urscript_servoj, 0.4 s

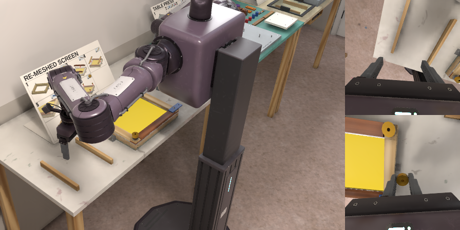R joints 96 50 -125 125 -62 -14 -32, 337 -197 101, 0 0 -100, 21 -98 0, 27. L joints 95 104 -107 133 -81 -9 -47, 268 387 166, 0 0 -100, 26 -97 0, 90. Torso joints 823. Base. Camera -576 1069 1131, 44 -66 -61, -80 -59 7
servoj([1.6816, 0.8784, -2.1787, 2.1826, -1.0905, -0.2357, -0.5580]) # right
rq_move(192) # right
servoj([1.6559, 1.8208, -1.8690, 2.3249, -1.4212, -0.1643, -0.8166]) # left
rq_move(47) # left
set_torso([0.823])
set_base([0.000, 0.000, 0.0000])

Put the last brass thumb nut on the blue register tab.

servoj([1.5491, 0.8782, -2.1749, 2.3844, -1.1206, -0.4458, -0.9455]) # right
rq_move(255) # right
servoj([1.6441, 1.8183, -1.8626, 2.3232, -1.4152, -0.1653, -0.8166]) # left
